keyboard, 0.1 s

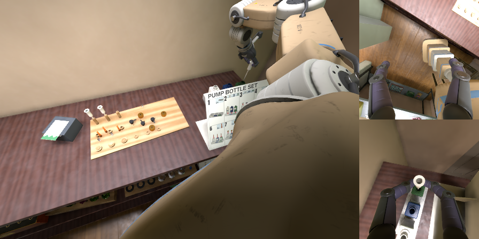R 380 408 675, 59 75 32, 47 0 -88, 12, tips 0 -15 145, 0 14 146. L -462 188 -80, 0 100 0, 67 0 74, 126, tips 0 75 146, 0 -74 147. Base. Head -48 53. Camera 1468, 0 80 59, 100 0 0

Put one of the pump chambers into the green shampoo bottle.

R> f8 s1 l1 x12
